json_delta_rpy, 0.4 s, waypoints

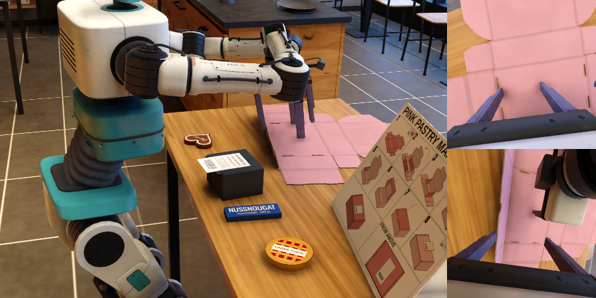R 517 -53 886, 19 -7 -98, 92 -35 21, 128. L 617 47 816, 14 -5 -99, -36 -93 0, 100. Base. Camera -294 -1344 1511, 39 82 -43, 91 -42 1

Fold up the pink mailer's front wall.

{"right": {"position": {"x": -34.1, "y": 14.3, "z": -34.9}, "rotation": {"roll": 3.9, "pitch": 10.0, "yaw": 0.3}}, "left": {"position": {"x": -1.3, "y": 1.6, "z": -19.0}, "rotation": {"roll": 0.3, "pitch": 0.5, "yaw": -0.4}}}
